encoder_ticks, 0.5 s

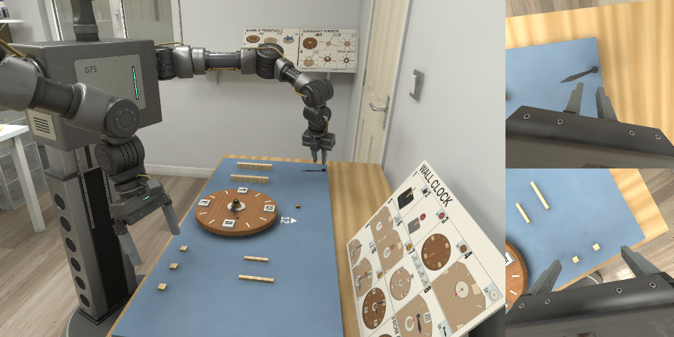R joints 108 32 -124 123 -59 -19 -8, 506 -229 120, 33 2 -94, 7 -100 0, 110. L joints 94 40 -119 66 -76 -4 28, 586 520 73, -1 34 -94, 100 2 0, 25. Torso joints 753. Camera 1002 -639 566, -48 78 -40, 85 53 0
3276,2412,635,3448,1378,1833,1960,110,3118,2503,694,2796,1180,2004,2366,25,753

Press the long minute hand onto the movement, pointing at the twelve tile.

3277,2412,635,3448,1378,1833,1960,110,3087,2462,683,2623,1172,2062,2356,25,753
